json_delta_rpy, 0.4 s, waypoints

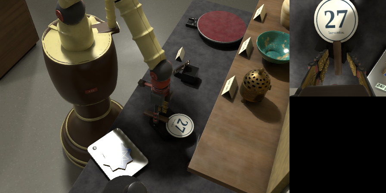R 533 242 75, 0 0 -100, 72 -69 0, 54. Camera 1221 -54 1167, -58 20 -79, 33 94 -1

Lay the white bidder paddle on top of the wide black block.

{"arm": {"position": {"x": -21.8, "y": -20.9, "z": 71.8}, "rotation": {"roll": 0.2, "pitch": 0.4, "yaw": 0.0}, "grip": 0.72}}
